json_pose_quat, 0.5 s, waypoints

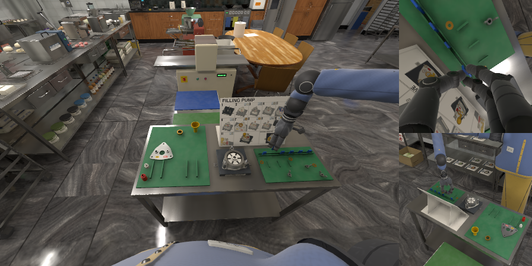R 610 -436 100, -8 3 -100, -78 62 8, 0, tips 0 -10 176, 15 10 178, -15 4 177. Base. Camera 135 -12 724, 68 -2 -73, -3 -100 -1
{"arm": {"position": [0.610, -0.436, 0.100], "rotation": [0.030, 0.434, -0.900, -0.029], "gripper": 0.000, "thumb": [0.000, -0.010, 0.176], "index": [0.015, 0.010, 0.178], "middle": [-0.015, 0.004, 0.177]}, "base": [0.000, 0.000, 0.000]}

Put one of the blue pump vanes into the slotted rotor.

{"arm": {"position": [0.566, -0.299, 0.144], "rotation": [0.043, 0.660, -0.750, -0.017], "thumb": [0.000, -0.007, 0.174], "index": [0.015, 0.004, 0.176], "middle": [-0.015, 0.003, 0.176]}}
